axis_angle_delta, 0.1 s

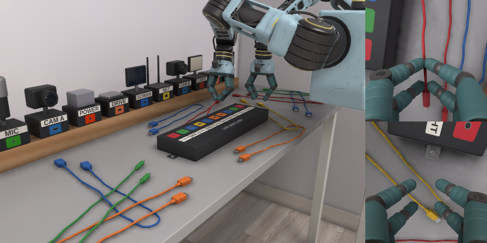R 377 -62 63, 0 0 -100, 93 36 0, 24, tips 19 -20 131, 19 20 131, -19 20 131, -19 -20 131. L 492 33 52, -8 24 -97, 95 33 0, 0, tips 19 5 130, 19 -9 129, -19 -9 129, -19 9 129. Base. Camera -287 977 369, 68 -66 -32, -70 -72 0

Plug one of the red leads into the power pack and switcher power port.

right position: 1.8 0.5 0.1; rotation: -0.89 -0.45 0.05 0.1; gripper: 2.5; thumb: 0.0 0.0 0.0; index: 0.0 0.0 0.0; middle: 0.0 0.0 0.0; ring: 0.0 0.0 0.0
left position: -2.6 5.5 4.3; rotation: -0.95 -0.30 0.00 9.6; thumb: 0.0 -0.3 -0.1; index: 0.0 0.5 -0.2; middle: 0.0 1.7 -0.9; ring: 0.0 -1.7 -0.9
base: 0.0 0.0 0.0
